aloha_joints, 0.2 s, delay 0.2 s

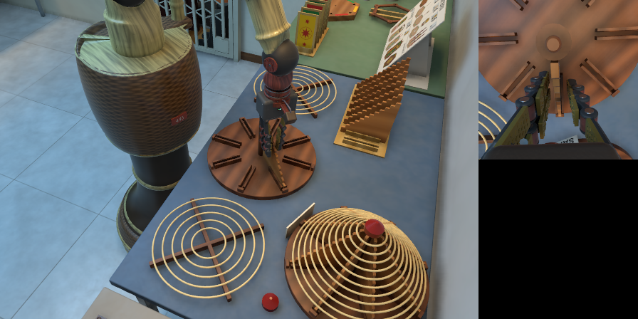R joints -11 20 34 101 1 24 -149, 519 98 111, 0 1 -100, 36 93 1, 24. Torso joints 289. Base. Camera 987 -455 825, -50 46 -73, 67 74 0
[-0.192, 0.348, 0.590, 1.770, 0.014, 0.427, -2.593, 0.18, 0.289, 0.000, 0.000, 0.000]

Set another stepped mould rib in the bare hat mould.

[-0.193, 0.287, 0.563, 1.798, 0.012, 0.486, -2.591, 0.18, 0.289, 0.000, 0.000, 0.000]
